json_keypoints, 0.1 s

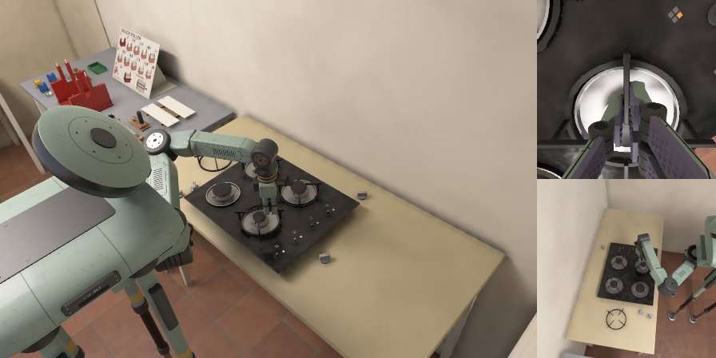R 593 -22 933, 0 1 -100, -70 -71 -1, 4. Base. Camera -51 -806 1972, 48 58 -66, 72 -69 -8
{"arm": {"points": [593.2, -23.8, 1053.3, 602.0, -13.7, 933.4, 584.9, -31.0, 933.2]}, "base": [0.0, 0.0, 0.000]}

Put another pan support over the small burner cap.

{"arm": {"points": [592.5, -24.1, 1048.3, 599.6, -15.5, 928.4, 585.4, -29.8, 928.2]}, "base": [0.1, 0.1, 0.000]}
